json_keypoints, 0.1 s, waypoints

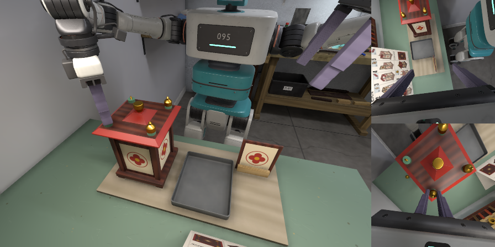R 566 -218 273, 0 0 -100, 64 77 0, 25. L 386 245 409, 3 -31 -95, -100 -8 0, 128. Base. Camera 840 122 552, -73 -28 -62, -37 93 1
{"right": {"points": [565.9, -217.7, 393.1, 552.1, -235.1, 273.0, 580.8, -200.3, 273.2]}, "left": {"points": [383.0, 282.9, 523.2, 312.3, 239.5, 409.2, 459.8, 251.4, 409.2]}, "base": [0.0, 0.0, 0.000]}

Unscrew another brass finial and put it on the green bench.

{"right": {"points": [566.1, -217.8, 393.0, 565.3, -245.2, 272.9, 568.0, -190.2, 273.0]}, "left": {"points": [382.6, 282.4, 523.3, 312.3, 239.5, 408.9, 459.8, 251.4, 409.5]}}
